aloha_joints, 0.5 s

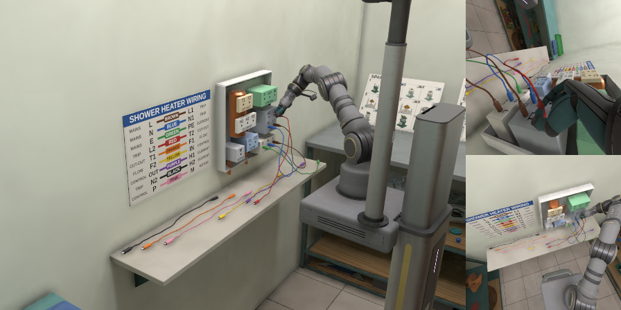R joints 29 50 -21 52 -121 -98 25, 536 -216 266, 49 7 -87, -15 99 0, 2, tips 17 28 90, 16 48 92, 5 37 52. Torso joints 589. Base. Camera -510 1363 835, 59 -72 -37, -77 -63 1
[0.502, 0.870, -0.368, 0.912, -2.109, -1.703, 0.434, 0.02, 0.017, 0.028, 0.090, 0.016, 0.048, 0.092, 0.005, 0.037, 0.052, 0.589, 0.000, 0.000, 0.000]

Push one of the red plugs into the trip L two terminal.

[0.552, 1.045, -0.337, 0.595, -2.102, -1.842, 0.477, 0.00, 0.018, 0.047, 0.079, 0.020, 0.031, 0.080, 0.005, 0.038, 0.052, 0.589, 0.000, 0.000, 0.000]
